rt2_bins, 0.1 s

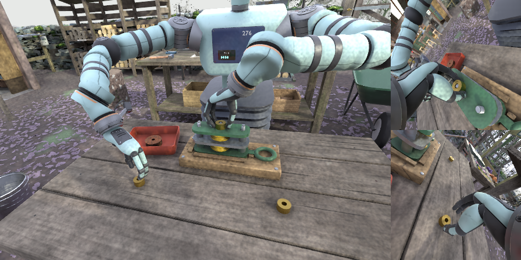R 609 -191 47, 1 0 -100, 45 89 0, 40, tips 13 13 104, 18 65 105, 4 66 105. L 467 1 118, 0 1 -100, 26 97 1, 25, tips 12 -22 104, 18 -60 106, 3 -59 105. Base. Camera 932 79 377, -82 -27 -50, -28 96 -7

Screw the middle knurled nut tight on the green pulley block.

0 128 128 128 128 128 128 129 128 128 128 128 128 128 128 128 128 128 128 128 127 128 166 159 128 128 128 128 128 128 128 127 128 128 128 128
